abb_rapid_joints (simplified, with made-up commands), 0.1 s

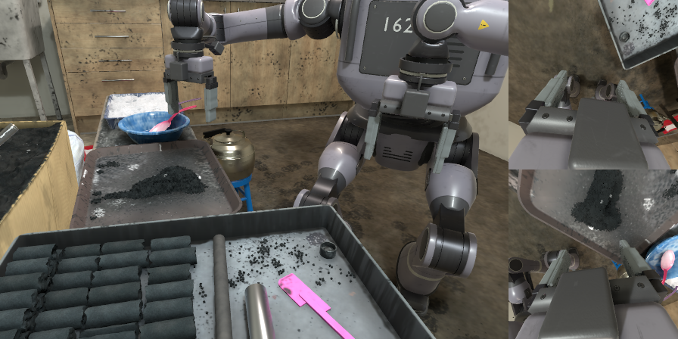R joints 27 78 -19 114 84 -102 27, 357 -429 172, 0 0 -100, 0 -100 0, 94. L joints 85 14 -82 97 86 -98 82, 403 26 183, 0 0 -100, 0 -100 0, 94. Torso joints 74. Camera 967 38 402, -80 -40 -44, -46 89 3
T_ROB_R: MoveAbsJ [26.9,78.4,-18.9,113.5,83.7,-101.8,27.3], v10, fine, tool0;
T_ROB_R: g_MoveTo 94.0;
T_ROB_L: MoveAbsJ [85.5,14.5,-81.6,96.9,86.5,-97.7,81.9], v10, fine, tool0;
T_ROB_L: g_MoveTo 94.0;
Set_torso [74.3];

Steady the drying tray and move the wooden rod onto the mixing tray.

T_ROB_R: MoveAbsJ [30.8,73.1,-21.4,112.5,80.2,-105.0,26.6], v300, fine, tool0;
T_ROB_R: g_MoveTo 76.0;
T_ROB_L: MoveAbsJ [84.8,14.2,-81.9,96.6,85.4,-96.6,83.8], v30, fine, tool0;
T_ROB_L: g_MoveTo 77.0;
